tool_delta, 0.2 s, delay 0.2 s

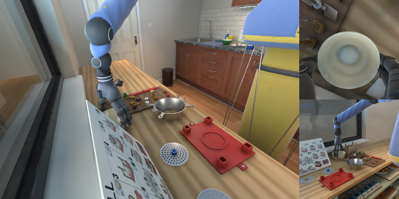R -189 384 534, 0 100 0, 80 0 -60, 147, tips 0 -88 176, 15 82 178, -15 82 178. Base. Camera 455, -3 49 87, 100 6 0

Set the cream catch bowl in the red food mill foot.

R500500500500500500482t500519506i500486503m500485503 B500500500
